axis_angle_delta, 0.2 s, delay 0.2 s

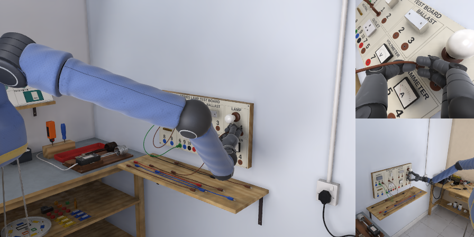R 890 -733 1077, 97 21 15, 4 -70 71, 2, tips 0 -10 158, 15 12 157, -15 17 159. Base. Camera -832 -1059 1577, 92 31 -24, 32 -95 -1

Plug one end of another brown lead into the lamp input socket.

position: -1.4 -0.8 -0.4; rotation: 0.18 0.39 0.90 0.2; gripper: 1.4; thumb: 0.0 -0.9 0.1; index: 0.0 0.7 0.4; middle: 0.0 0.1 0.2
base: 0.0 0.0 0.0
